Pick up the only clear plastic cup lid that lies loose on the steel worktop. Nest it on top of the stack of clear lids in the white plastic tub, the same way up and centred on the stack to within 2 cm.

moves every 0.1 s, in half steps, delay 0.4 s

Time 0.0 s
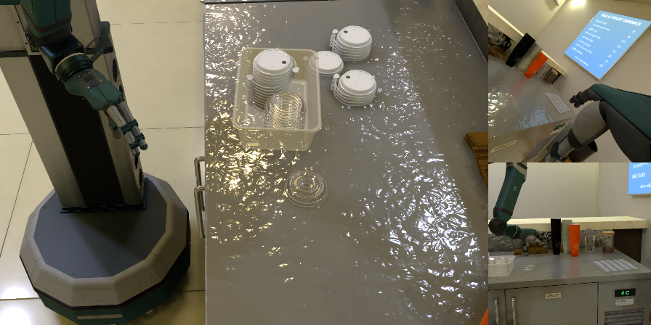C550 R448675414532588464552452429096t515488623i521606624m504606625e432560427

hold
R510502501500498500500
R526506504502494502500
R550514506506488505500
R573520510507482509500
R593526514509478511500
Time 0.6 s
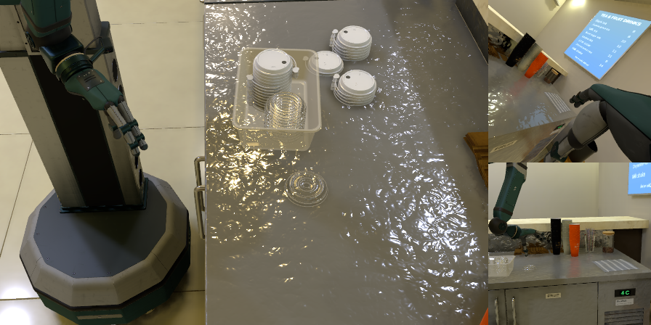C550 R448675414532588465552452429096t515488623i521606624m504606625e432560427

R603530515511476513500
R607530515511478515500
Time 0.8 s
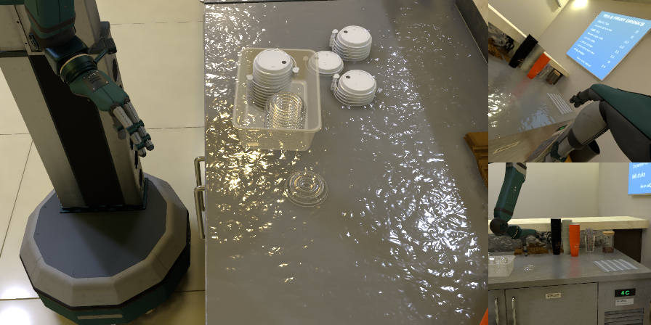C550 R451676414532588466555453431096t515488623i521606624m504606625e433559428

R609530517513478517500
R611532518513480517500
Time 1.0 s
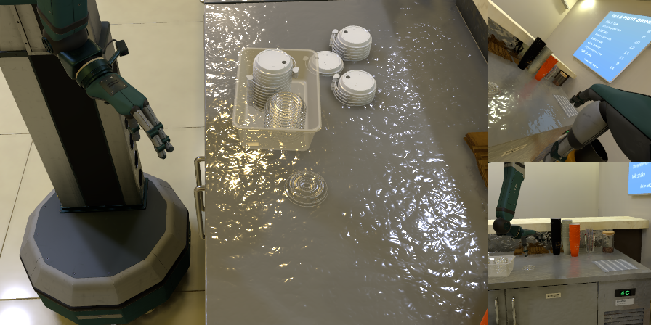C550 R459679415532590471561457433096t515488623i521606624m504606625e436558431

R609534517513482517500
R609538517510482519500
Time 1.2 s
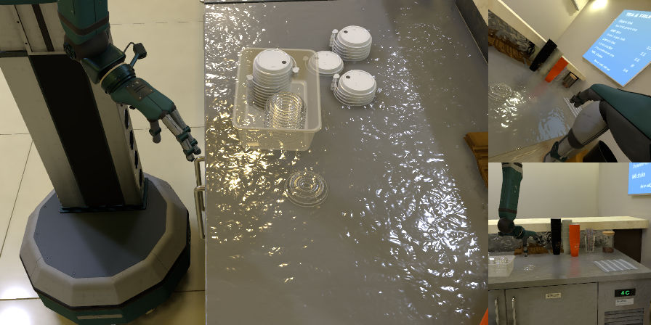C550 R470683417529593477569463437096t515488623i521606624m504606625e440557436

R607540517510482519500
R605542519511484517500
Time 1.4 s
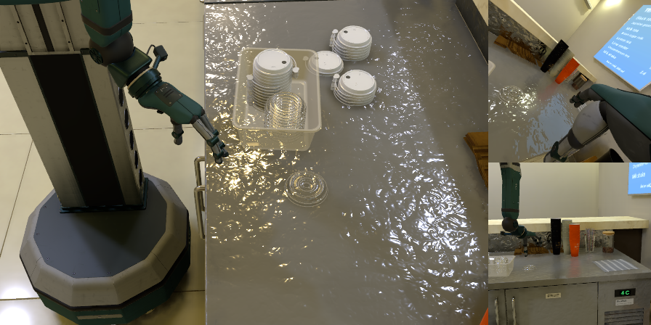C550 R481686419525595483575470441096t515488623i521606624m504606625e443556441

R605544519509486517500
R603550517507486515500
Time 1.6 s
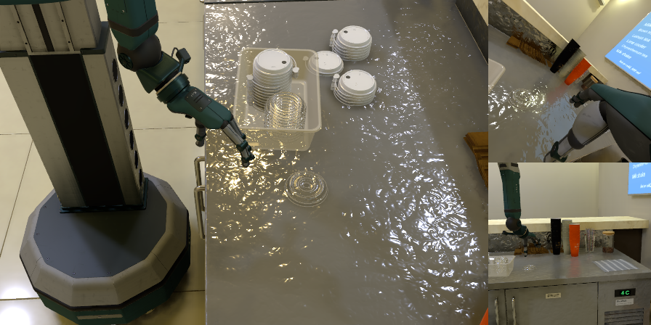C550 R493690420519597489581478445096t515488623i521606624m504606625e446557444

R599556517507488515500
R587564516505490510500
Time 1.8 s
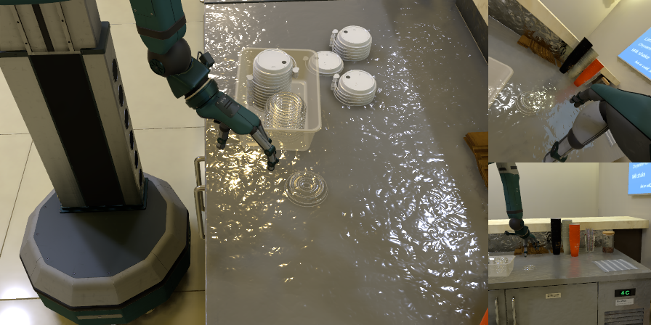C550 R504695422513599493585486450096t515488623i521606624m504606625e450560447

R575570513501492506500
R553566511500494502500
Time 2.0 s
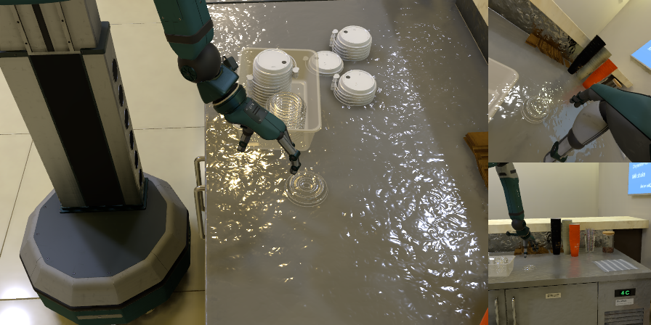C550 R514699424507600497588492454096t515488623i521606624m504606625e454566450

R530556507
R510536503
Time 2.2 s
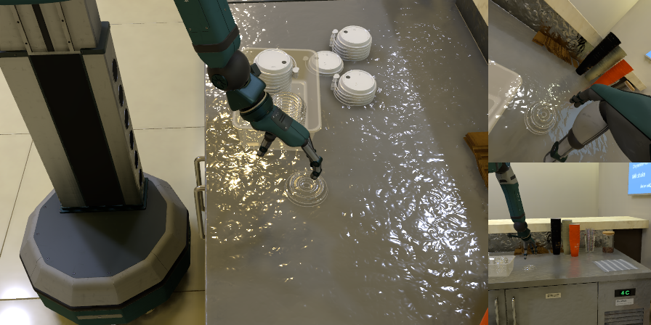C550 R524706425501600499590499457096t515488623i521606624m504606625e457573452

R502516500
hold
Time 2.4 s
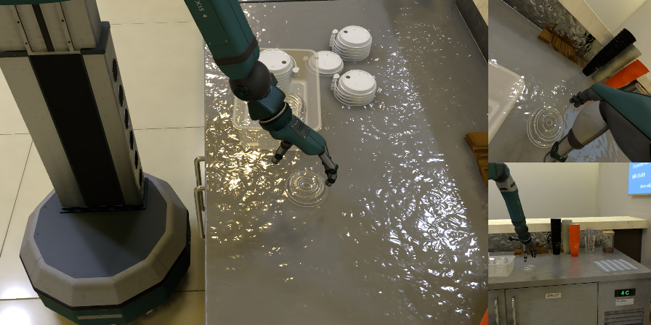C550 R531713427499600500592501460096t515488623i521606624m504606625e460583453

hold
R498502500
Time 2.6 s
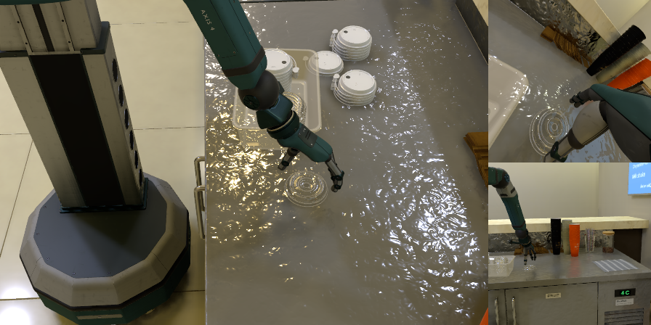C550 R534718427499600500592501461096t515488623i521606624m504606625e461591454

R500510502500500500500
R502522504
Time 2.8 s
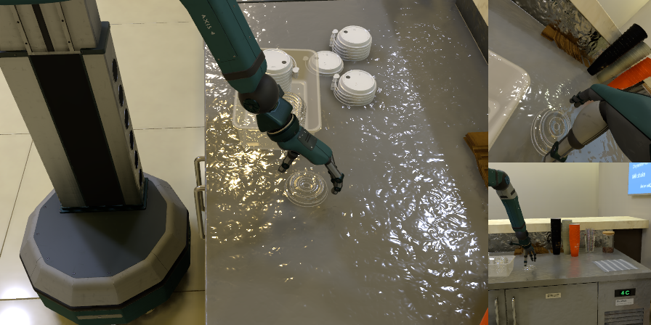C550 R534719427500600500592501461096t515488623i521606624m504606625e461593454

R502532504
R500536504
R498532502
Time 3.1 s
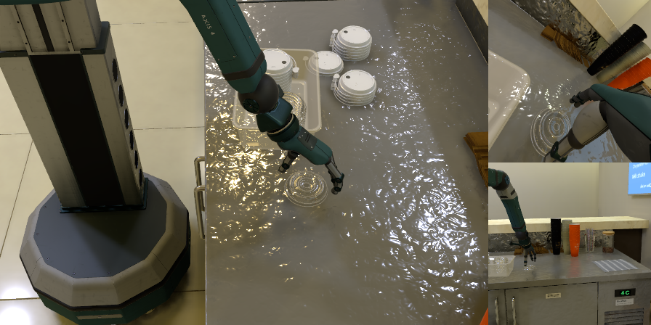C550 R534719427500600500592500461096t515488623i521606624m504606625e461593454

R500524500t500505501i500495501m500494500
R500514500t500512501i500488501m500488500
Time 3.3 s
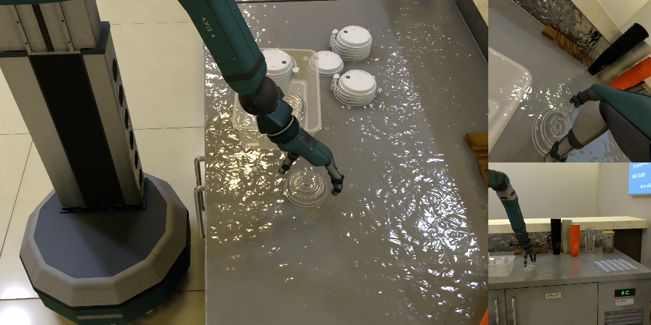C550 R534721427500600500592500461096t515488623i521606624m504606625e461595454

R498510502500500500500t500508501i500493501m500487500
R496508502t500503500m500494501
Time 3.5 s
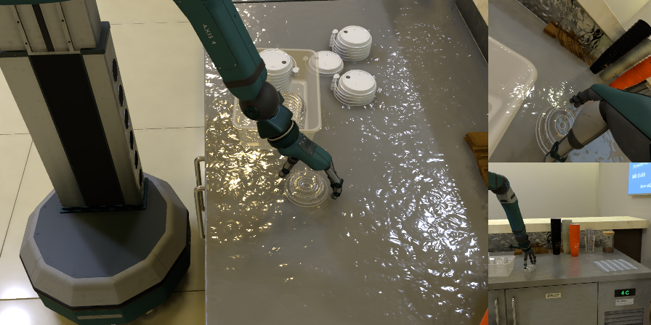C550 R534725428499600500592501461096t515488623i521606624m504606625e461599454

Rt500500501i500501501m500493501
hold
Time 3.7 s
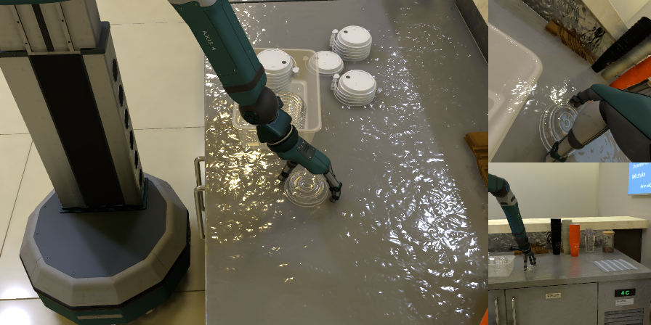C550 R534728428500600500592500461096t515489623i521604625m504605625e461602455

hold
R496504502i500501500m500499501
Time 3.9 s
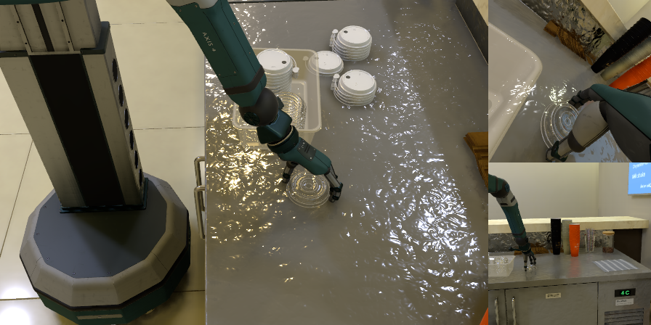C550 R535728428501600500592499461089t515495624i521598625m504600624e461603455

R496500504t500505501i500498501m500498501
R496486502t500509501i500495501m500496500
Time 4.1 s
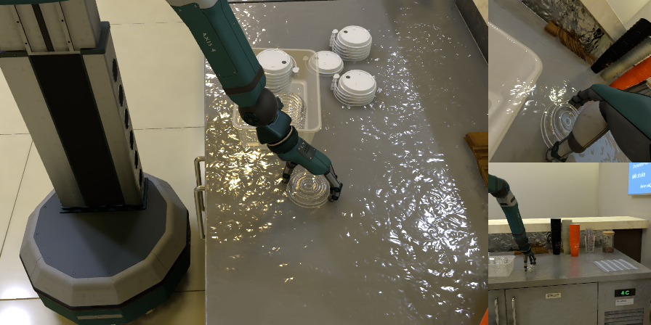C550 R535728428501600500592499461090t515494624i521599626m504599625e461603455

R498468502t500511501i500493501m500494500
R500440502
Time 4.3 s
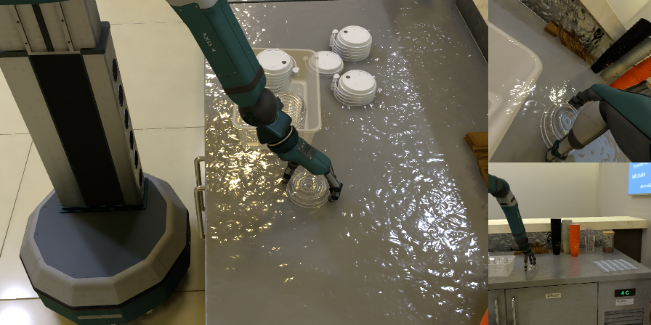C550 R535728428501600500592499461090t515494625i521600626m504599625e461602455

R497420506
R497404512500498500500
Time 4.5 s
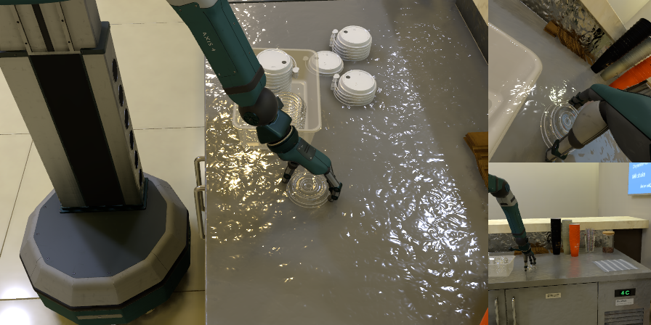C550 R535728428501600500592499461090t515495625i521600626m504599625e461602455

R496400522500496500500
R490406543500492502500
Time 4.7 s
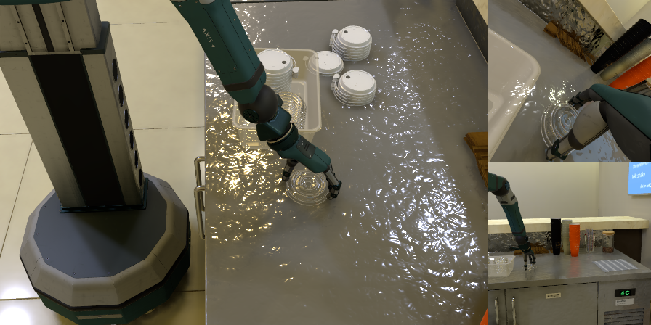C550 R534725428500600500592500461088t515496625i521598626m504598625e461599454

R485420563500490502500
R481442585500488502500
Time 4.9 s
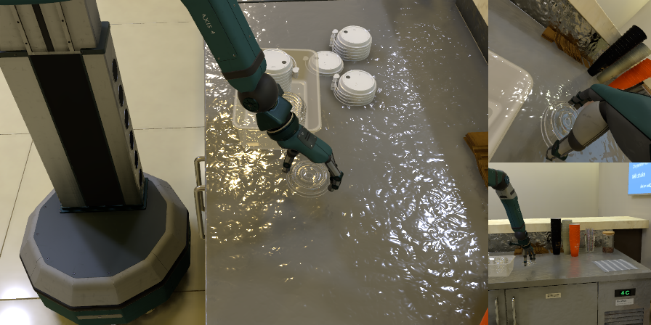C550 R534717428500600500592500461087t515496625i521598626m504598625e461591455

R477464598502484502500
R477486604500482502500
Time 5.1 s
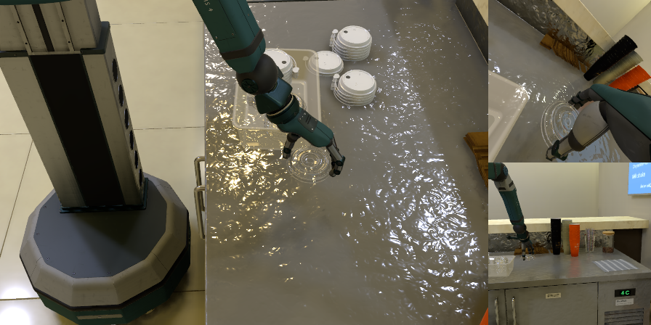C550 R534707430501600500593499462087t515496625i521598626m504598625e461580456

R477502606500482500500
R479514603502484500500
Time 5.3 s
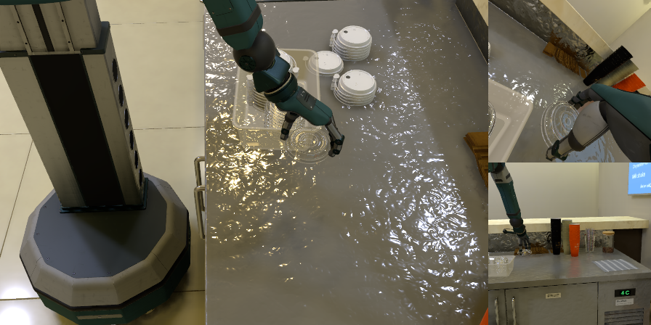C550 R532698436501600500594499466087t515496625i521598626m504598625e460571459

R480522593502484500500
R486528569500488500500
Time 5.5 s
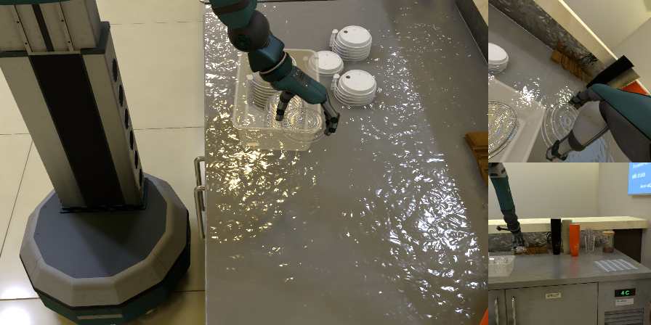C550 R530694446500600500596500471087t515496625i521598626m504598625e459565464

R490528543500492500500
R496518522
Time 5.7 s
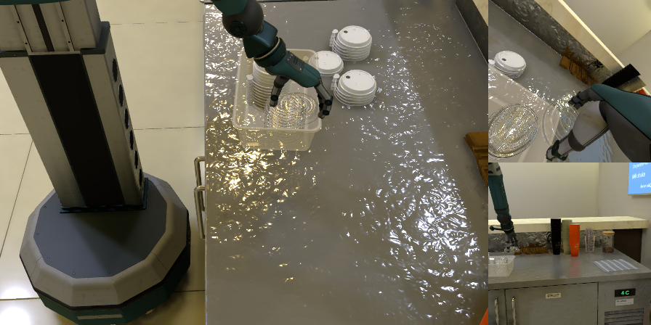C550 R527694457500600499597499477087t515496625i521598626m504598625e460563469

hold
hold
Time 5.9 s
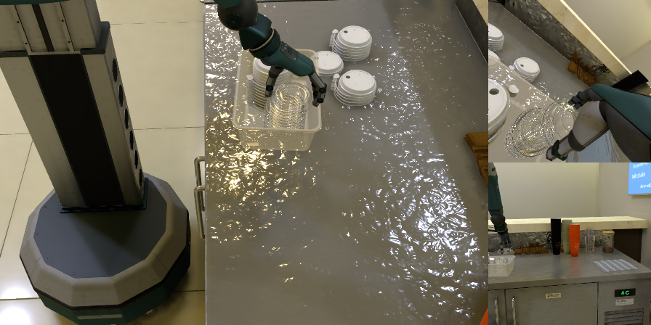C550 R525696466500600500598500483087t515496625i521598626m504598625e461563474

hold
R498508500
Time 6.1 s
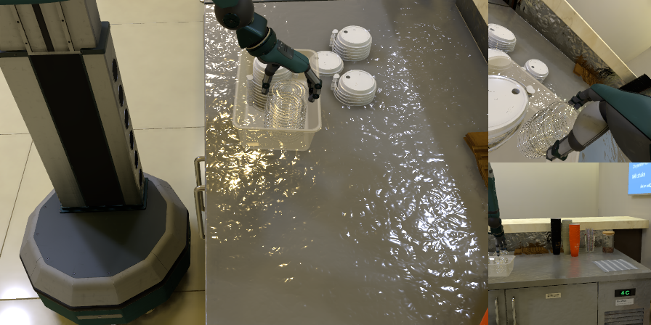C550 R524699471500600500599500486087t515496625i521598626m504598625e462565476

R498516502
R496524502
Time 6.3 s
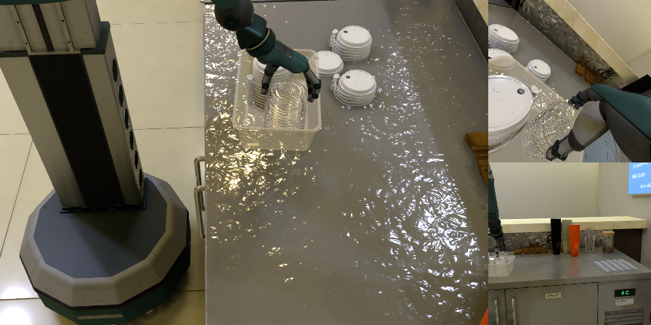C550 R524700472500600500599500486087t515496625i521598626m504598625e462566477

R498528500
R498526500
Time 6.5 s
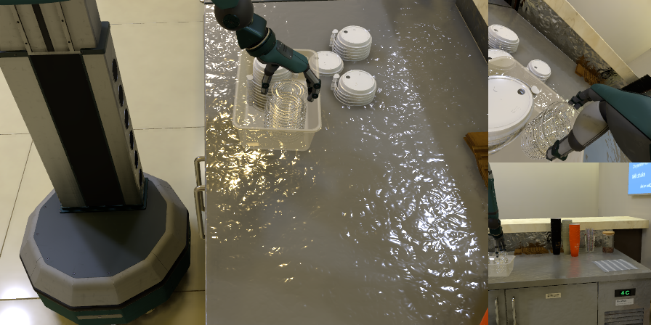C550 R524700472500600500599500486087t515496625i521598626m504598625e462566477

R500518500500500500500t500507501i500496501m500496500
R500510500t500502500i500499500m500499500
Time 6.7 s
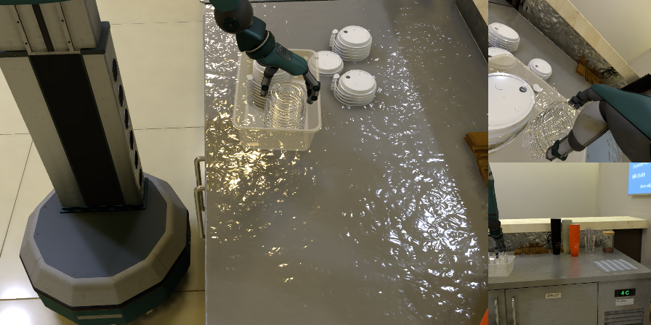C550 R524702472500600500599500486087t515496625i521598626m504598625e463567477

Rt500499500i500501500m500501500
Rt500497500i500503500m500503500
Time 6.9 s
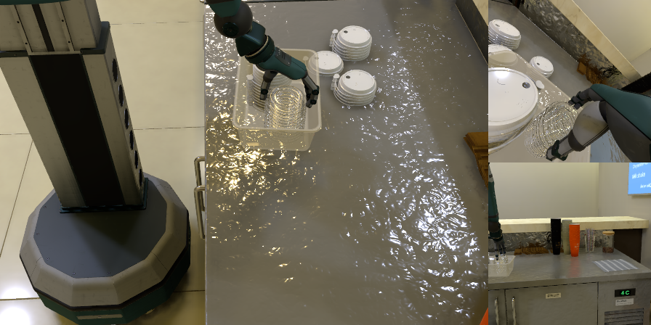C550 R524705472500600500599500486087t515496625i521598626m504598625e464569476

R498500500t500496500i500504499m500505500
Rt500495499i500504499m500507500
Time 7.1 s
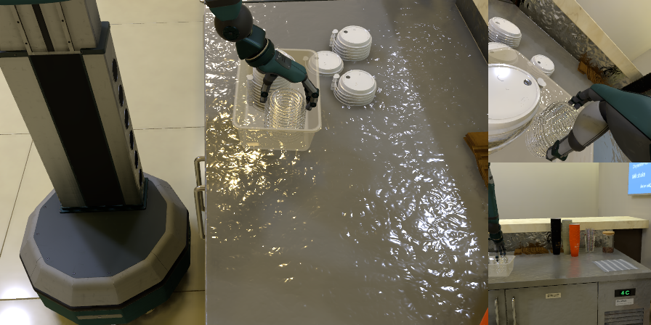C550 R524707472500600500599500486088t515496625i521599626m504598625e464571476

Rm500505500
R500498500
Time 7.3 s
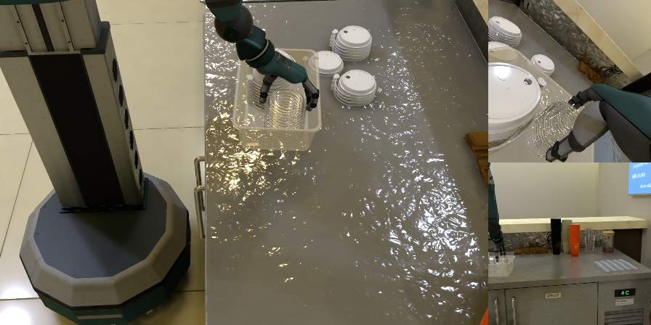C550 R524707472500600500599500486090t515494624i521600626m504599625e464572476

R500486500i500502499
R500470500
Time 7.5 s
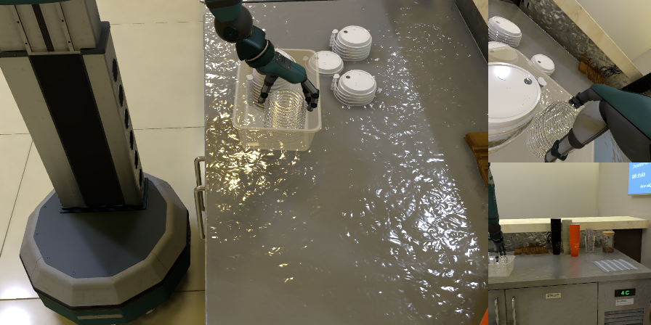C550 R524707472500600500599500486096t515491624i521601626m504602625e464572476

R500448500
R500432500
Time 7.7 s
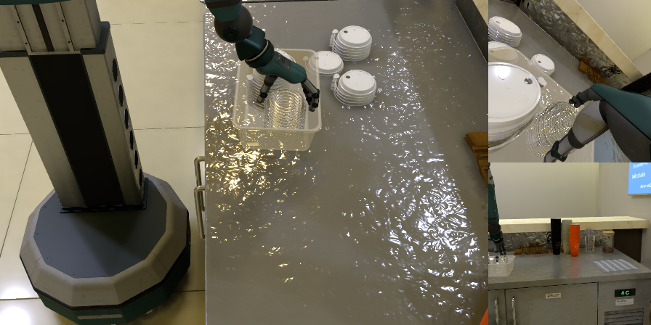C550 R524707472500600500599500486096t515489623i521604625m504606625e464572476

R498424500
R498424500
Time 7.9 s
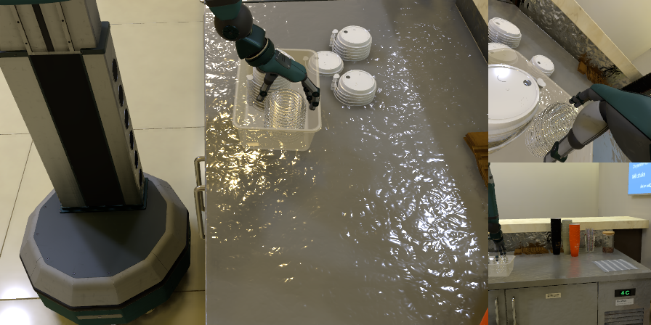C550 R524705472500600500599500486096t515489623i521603625m504606625e464571476

R500436500
R500454500
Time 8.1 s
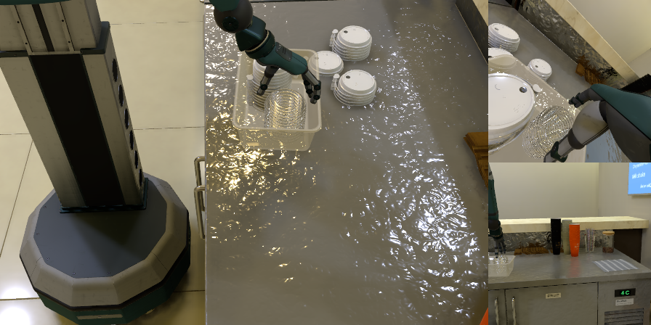C550 R524699472500600500599500486096t515489623i521601626m504606625e463567477

R500476500
hold
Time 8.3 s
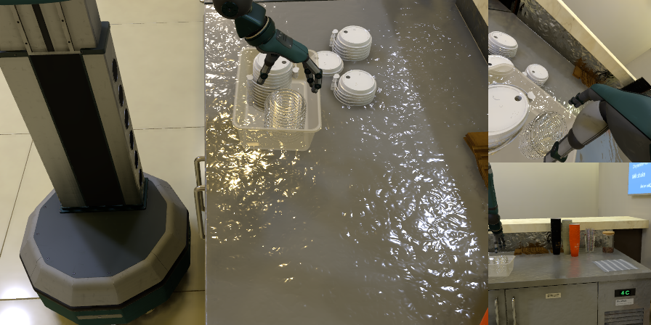C550 R524691472501600500599499486096t515489623i521601626m504606625e460560477

hold
hold
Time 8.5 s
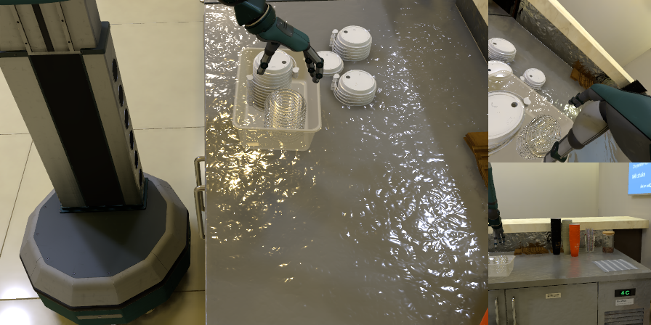C550 R524685472501600500599500486096t515489623i521601626m504606625e457554477

hold
hold
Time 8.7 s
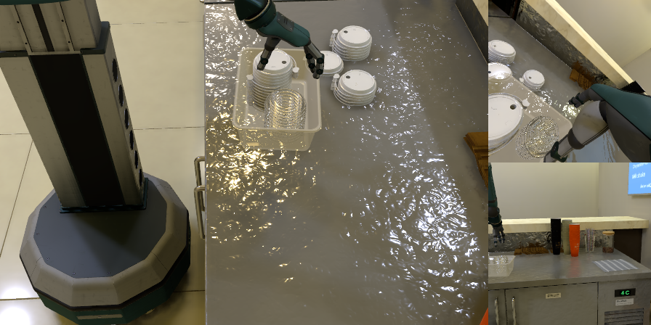C550 R524683472500600500599500486096t515489623i521601626m504606625e456552478

hold
hold
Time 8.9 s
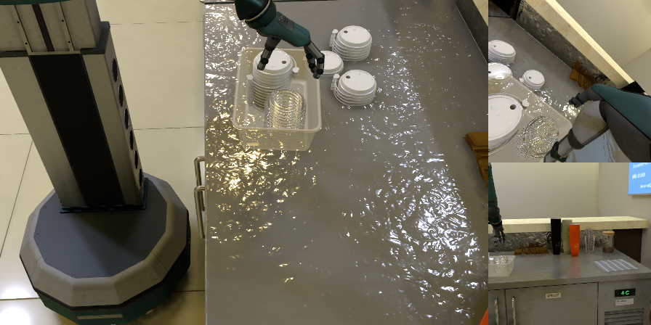C550 R524683472500600500599500486096t515489623i521601626m504606625e456552478

hold
hold
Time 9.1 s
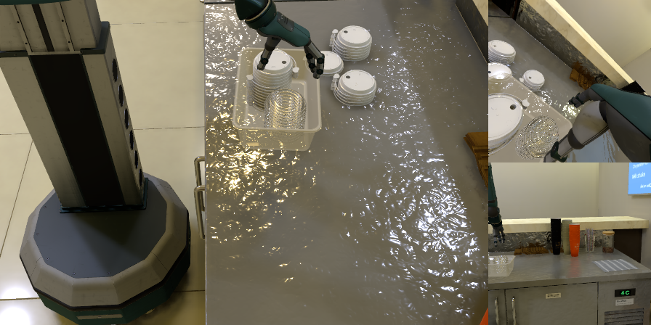C550 R524683472500600500599500486096t515489623i521601626m504606625e456552478

hold
hold
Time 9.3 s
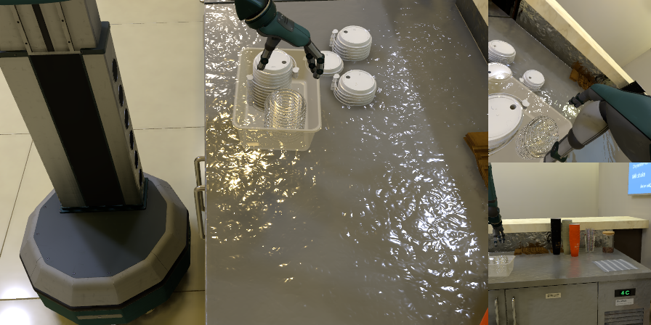C550 R524683472500600500599500486096t515489623i521601626m504606625e456552478

hold
hold
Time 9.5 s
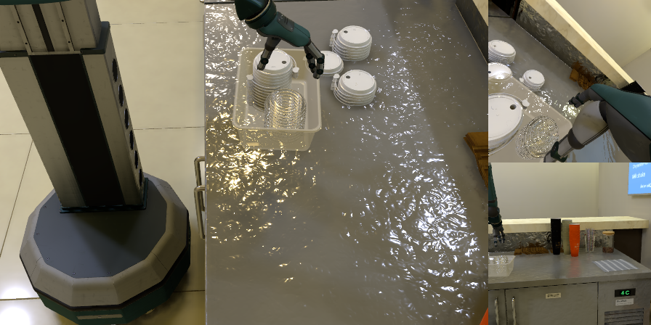C550 R524683472500600500599500486096t515489623i521601626m504606625e456552478

done
